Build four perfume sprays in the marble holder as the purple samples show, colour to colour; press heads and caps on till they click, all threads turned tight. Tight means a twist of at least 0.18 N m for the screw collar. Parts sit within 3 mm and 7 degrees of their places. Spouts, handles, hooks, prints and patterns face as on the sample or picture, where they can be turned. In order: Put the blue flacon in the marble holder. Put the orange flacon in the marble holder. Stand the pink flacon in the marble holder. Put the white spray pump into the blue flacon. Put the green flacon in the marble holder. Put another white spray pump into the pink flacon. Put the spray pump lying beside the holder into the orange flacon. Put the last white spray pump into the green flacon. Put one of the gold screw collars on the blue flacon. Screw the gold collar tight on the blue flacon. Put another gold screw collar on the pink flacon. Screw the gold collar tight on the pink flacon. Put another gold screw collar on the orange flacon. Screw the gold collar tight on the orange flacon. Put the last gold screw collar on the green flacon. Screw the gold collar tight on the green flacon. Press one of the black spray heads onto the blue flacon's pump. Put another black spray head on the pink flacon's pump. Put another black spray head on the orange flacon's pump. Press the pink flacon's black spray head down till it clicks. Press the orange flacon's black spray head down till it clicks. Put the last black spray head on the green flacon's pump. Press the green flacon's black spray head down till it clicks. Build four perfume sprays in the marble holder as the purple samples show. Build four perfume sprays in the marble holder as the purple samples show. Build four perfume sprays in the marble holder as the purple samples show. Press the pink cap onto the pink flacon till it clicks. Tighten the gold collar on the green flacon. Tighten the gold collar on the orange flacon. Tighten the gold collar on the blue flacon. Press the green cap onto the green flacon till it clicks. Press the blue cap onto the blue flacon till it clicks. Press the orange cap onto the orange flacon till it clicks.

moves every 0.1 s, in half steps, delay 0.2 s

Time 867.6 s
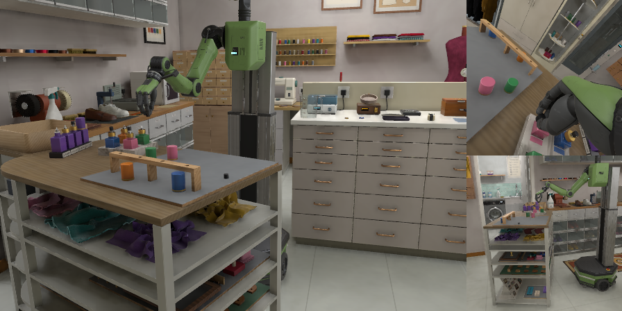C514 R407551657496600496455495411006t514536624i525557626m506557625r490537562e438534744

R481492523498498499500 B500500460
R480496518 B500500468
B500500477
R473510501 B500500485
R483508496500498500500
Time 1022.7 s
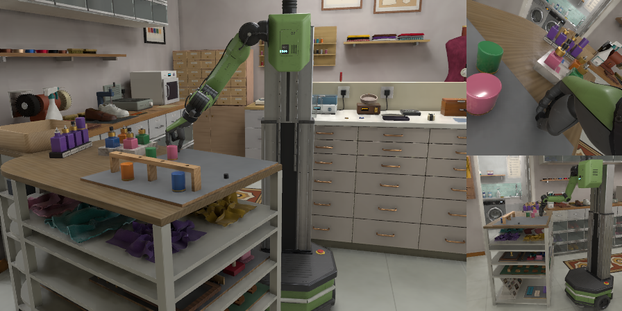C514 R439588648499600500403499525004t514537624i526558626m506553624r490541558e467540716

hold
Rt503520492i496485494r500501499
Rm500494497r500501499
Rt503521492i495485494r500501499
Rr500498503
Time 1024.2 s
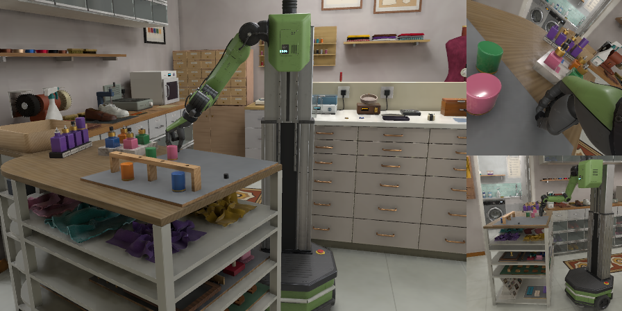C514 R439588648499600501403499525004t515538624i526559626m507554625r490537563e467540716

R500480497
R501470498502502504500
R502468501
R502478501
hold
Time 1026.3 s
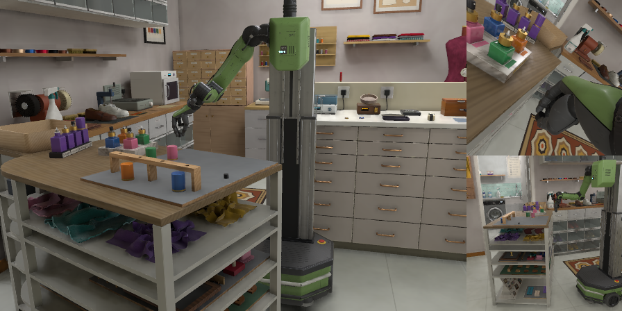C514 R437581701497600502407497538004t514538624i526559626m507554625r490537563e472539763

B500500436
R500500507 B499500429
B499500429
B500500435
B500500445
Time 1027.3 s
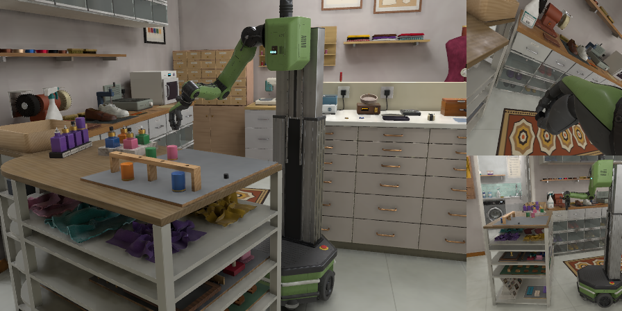C514 R425581750498600503426497567004t514538624i526559626m507554625r490537563e480539796

hold
hold
R488496489498496499500
R476494476498492499500
R459488457496486499500
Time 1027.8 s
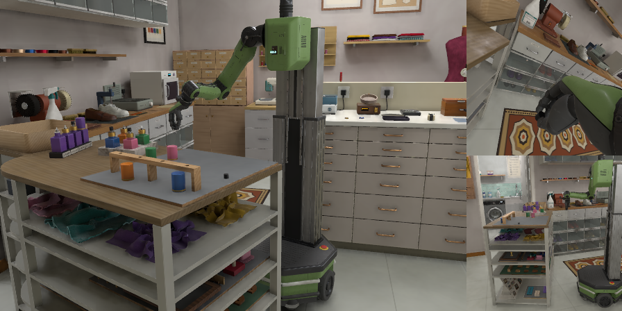C514 R425581749498600503426497567004t514538624i526559626m507554625r490537563e479539796

R449486447496482499500
R440480439493478500500
R438478432493474500500
R436474428494472501500
R436472428496472499500
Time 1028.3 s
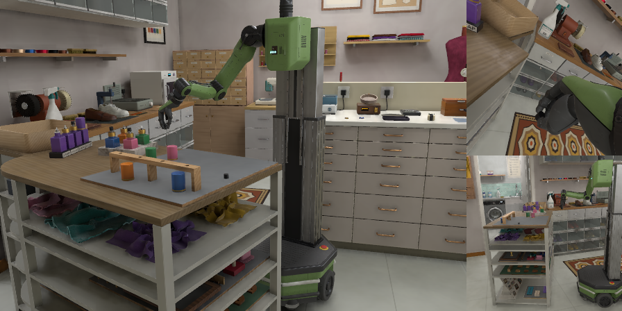C514 R413578736499600499417500555004t514538624i526559626m507554625r490537563e475539787

R438470428494470501500
R441470424496468502500
R443470424496468502500
R446470421499466502500
R450470418498464503500
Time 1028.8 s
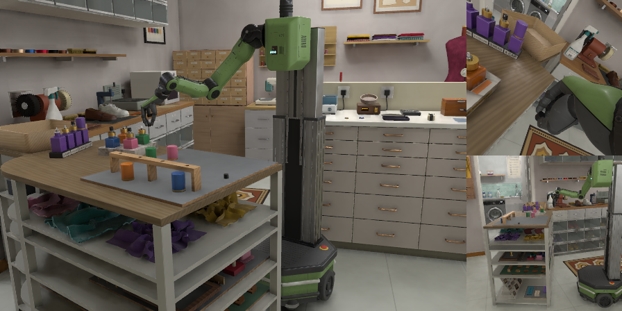C514 R396571718500600495405502531004t514538624i526559626m507554625r490537563e468536770

R451470420499464504500
R459472423501464506500
R464472426501466506500
R471478433501468506500
R477484442503472507500
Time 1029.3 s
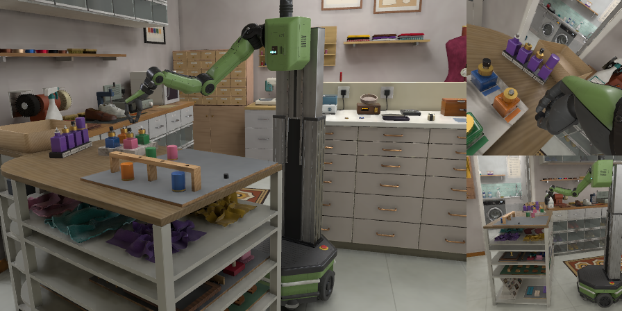C514 R384563697499600495400500500004t514538624i526559626m507554625r490537563e463529752

R483492451501476506500r501498502
R487494459501480506500t505515494i496488496m500501501
R491494467502484504500t506513495m501503502r500498502
R494496477500488503500i495487496m500499499r500498502
R498498486r500498502
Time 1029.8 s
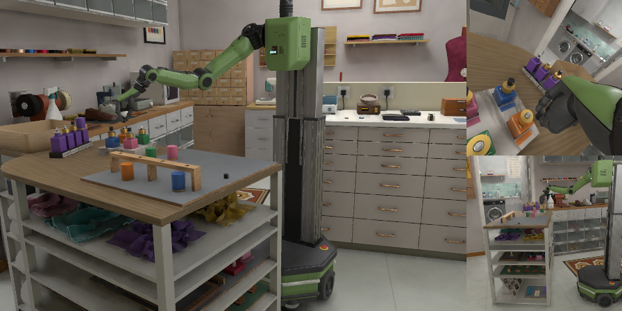C514 R379560684496600497402495479000t513543622i528562627m506550623r491535565e460522740

Rt504513495
Rt503513495i496485495
hold
hold
hold
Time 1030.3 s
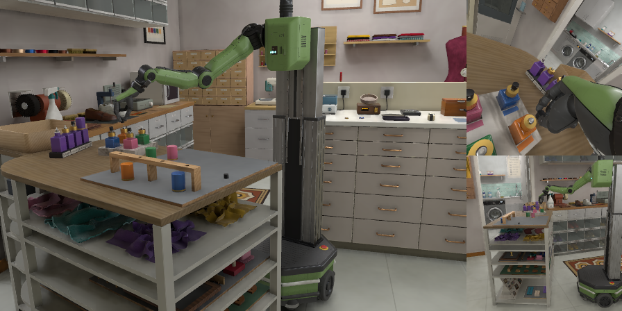C514 R378560682495600497403494475000t514542623i528562627m506551623r491533567e460520738

R512498486502494501500
R524496473502488501500
R541496455500482503500
R552498443500480503500
R566504434500476503500
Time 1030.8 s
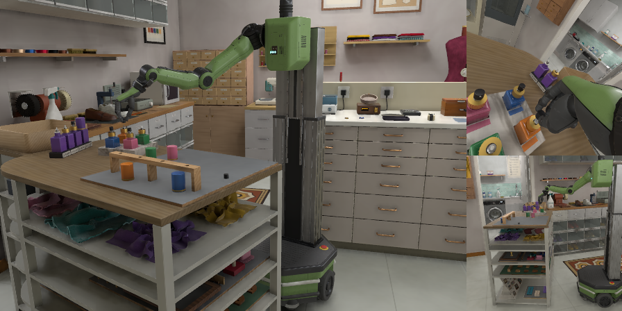C514 R381560678495600497405494470000t514542623i528562627m506550623r491533567e461521737

R573508434502472501500
R579516436502472501500
R581520440502472501500
R586526443503474500500
R587530449501474498500
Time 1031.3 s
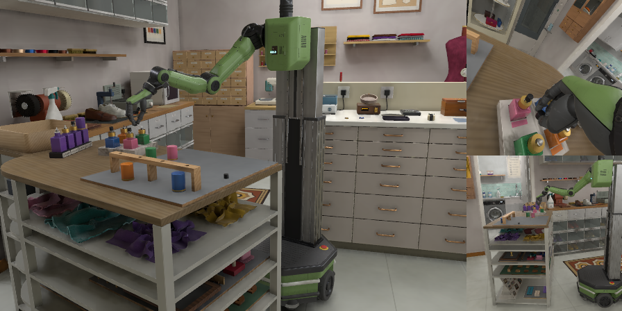C514 R399562663493600497414493449000t514542623i528562627m506550623r491533567e469527732

R587536456501476498500
R588540461502476497500
R583540468503478495500
R579542474503480495500
R571542482502482497500
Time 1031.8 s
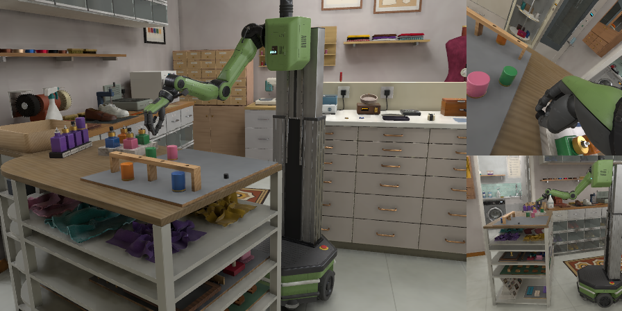C514 R420570651495600497427495431000t514542623i528562627m506550623r491533567e481534729

R564542486502484497500
R553538491502488497500
R543532491502490497500
R533528494502492497500
R525520496
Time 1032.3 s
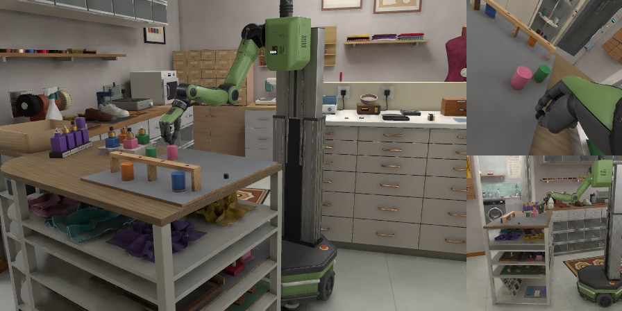C514 R436580648499600499437499422000t514542623i528562627m506550623r491533567e491540728

R516512499
hold
R503500500500500500500
hold
hold
hold
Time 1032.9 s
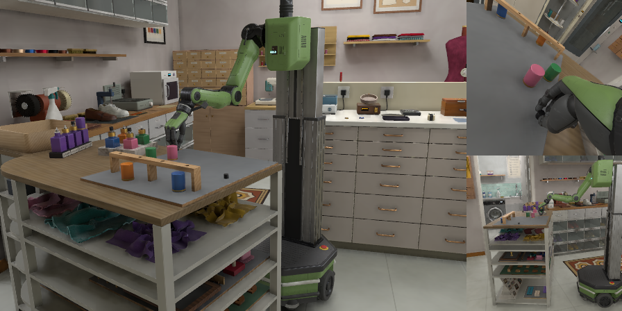C514 R441584647500600500440500420000t514542623i528562627m506550623r491533567e494541728

R500502500
R500506500
R500508500
R500510500
R500510500
R500510500
R500508500
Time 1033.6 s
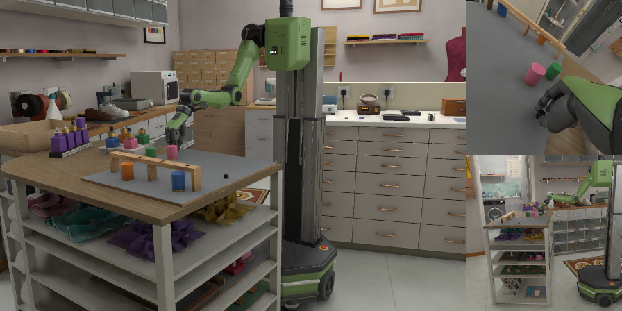C514 R441585647500600500440500420000t514542623i528562627m506550623r491533567e494541728

hold
hold
hold
Rt502510496i496489496
Rt501503499i499496499m500499500
Rt500499500i500501500m500501500
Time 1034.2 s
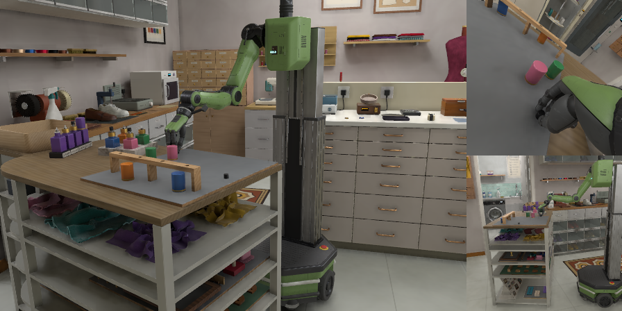C514 R441587647500600500440500420000t514542623i528562627m506550623r491533567e494541728

Rt500498500i500502500m500503500
Rt500497500i499503500m500504500
Rt500496500i499503499m500505500
Rt500487501i497509499m500515502r500503500
Rt500487501i497507498m500517502r500505499
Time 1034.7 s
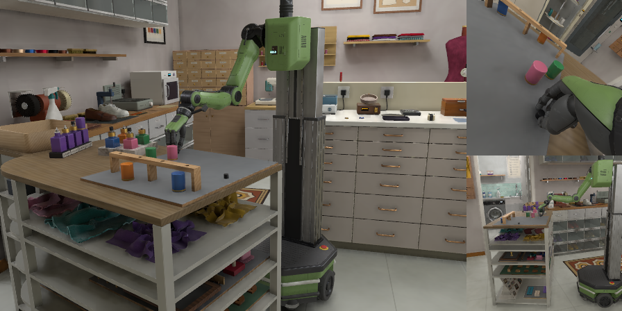C514 R441587647500600500440500420005t514540623i529565627m506553622r491533567e494541728

Ri496503499m500513502r500505499
Rt501495501i498498500m500504501r500504500
hold
Ri500498500
hold
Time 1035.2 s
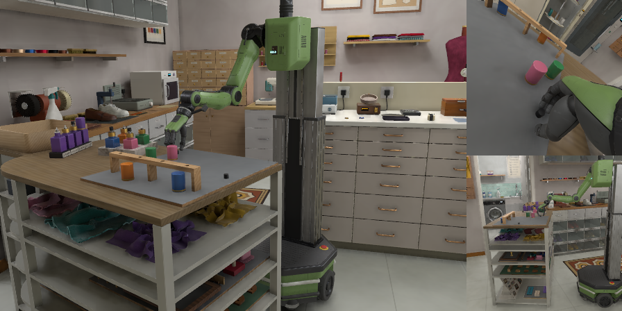C514 R441587647500600500440500420031t514525624i524572626m506570625r491539566e494541728

hold
hold
R499500494
R499500492500498500500
R498502489
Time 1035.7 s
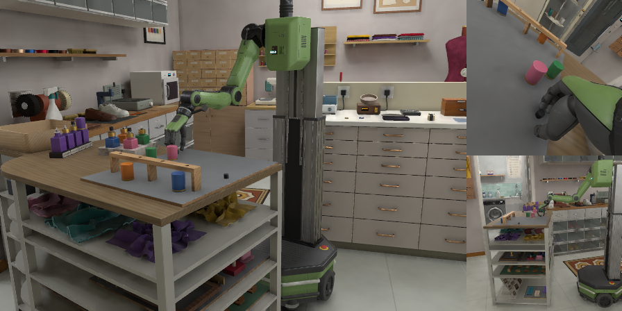C514 R441587647500600500440500420031t515524625i524570626m506570625r491540566e494541728

R500502490
R500500493
hold
hold
hold
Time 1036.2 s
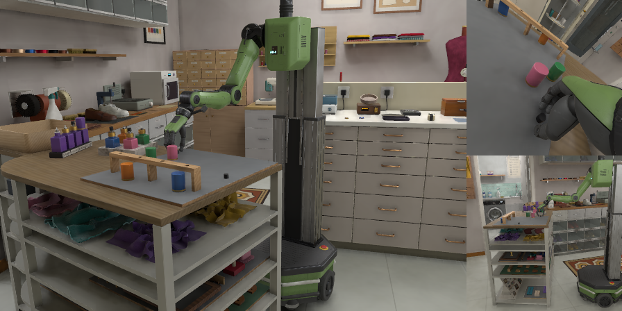C514 R441587645500600500441500420031t515524625i524570626m506570625r491540566e494540726

Rt500506500i500494500m500495500
hold
Rt500506500i500494500m500495500
Rt500505500i500494500m500495500
Rt500505500i500494500m500495500
Rt500505500i500494500m500495500
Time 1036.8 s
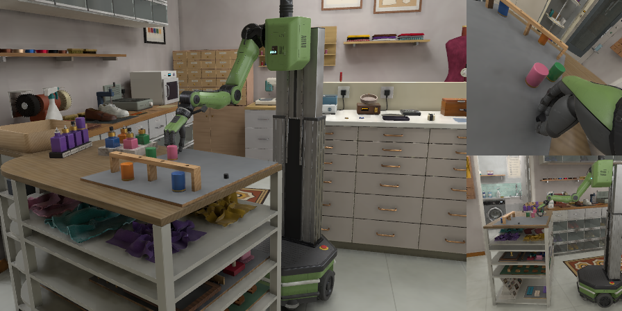C514 R441587645500600500441500420018t515531625i524563626m506564625r491540566e494540726

Rt500506500i500494500m500495500
Rt500501499i499498499m500495500
Rt500507497i499496498m500498498r499500499
Rt502518493i498492496m500494496r499500497
Rt503526490i498488496m499491495r500500497
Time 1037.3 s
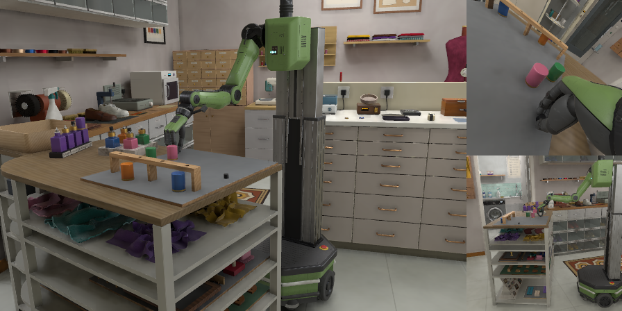C514 R441587645500600500441500420009t515533625i524557626m506558626r491540566e494540726

Rr500500497
Ri497488495m499489495r500500497
Rt502521491m500488494r500500497
Rm500487493r500500497
Rt502522491r500501497
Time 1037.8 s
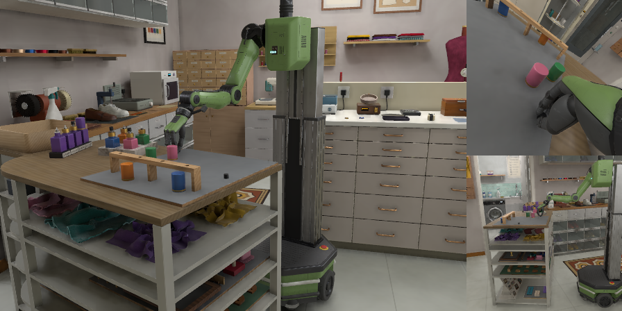C514 R441587645500600500441500420004t516538624i525555625m505559625r490540561e494540726

Ri497488495r500501497
Rm501490495r500498502
Rr500498503
Rr500498503
Rm500488495r500498502
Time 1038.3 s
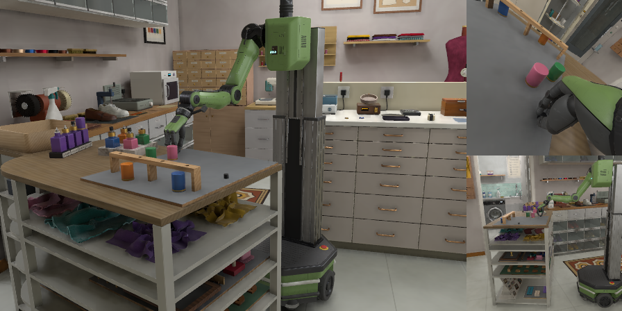C514 R441587645500600500441500420004t516539624i525555625m505560625r490539559e494540726

Rr500498502
Ri496489496m500490496r500498502
hold
hold
hold
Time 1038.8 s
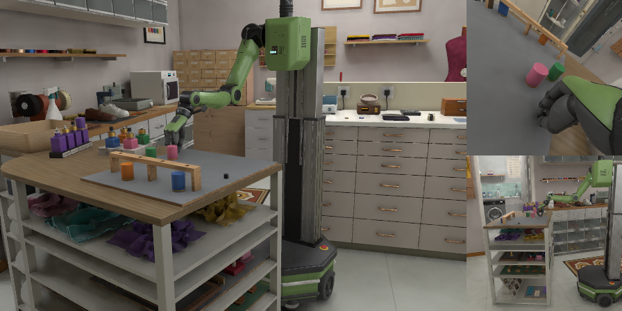C514 R441587645500600500441500420003t515540623i525555625m505561626r490536563e494540726

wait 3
R500502500
hold
hold
R487490501500502500500
R473476503499506502500
R454458507498510503500
R443450512498512503500
